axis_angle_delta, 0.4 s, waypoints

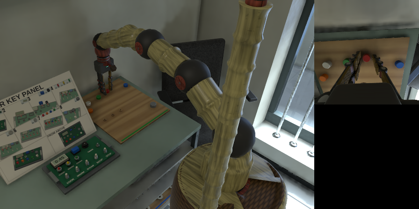R 838 -113 32, 0 1 -100, 0 -100 -1, 37. Base. Camera -213 612 946, 53 -57 -63, -72 -70 2

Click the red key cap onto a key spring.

position: 0.0 0.0 0.0; rotation: -0.90 0.21 0.39 0.3; gripper: 1.5
base: 0.0 0.0 0.0
